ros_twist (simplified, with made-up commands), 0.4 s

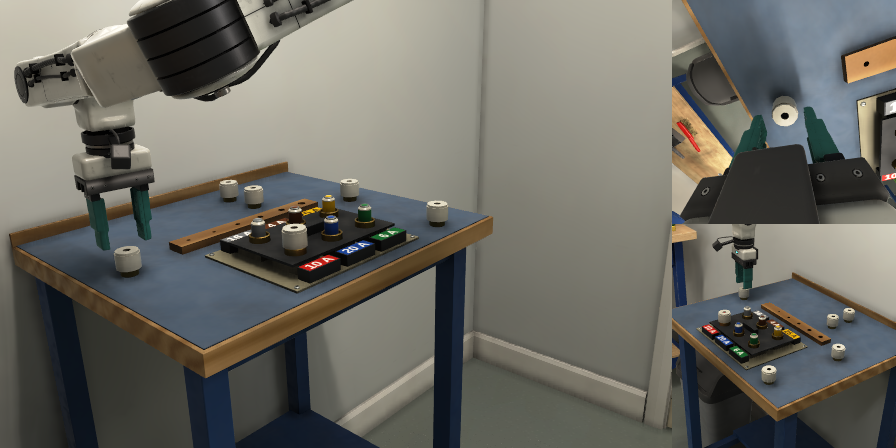R 819 15 61, 0 0 -100, -66 -75 0, 50. Base. Camera 334 826 373, 20 -93 -32, -98 -20 -3

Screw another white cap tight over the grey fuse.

twist: {linear: {x: 0.001, y: 0.000, z: -0.041}, angular: {x: 0.00, y: 0.00, z: 0.00}}
gripper: {position: 0.050}
cmd_vel: {linear: {x: 0.000, y: 0.000}, angular: {z: 0.000}}
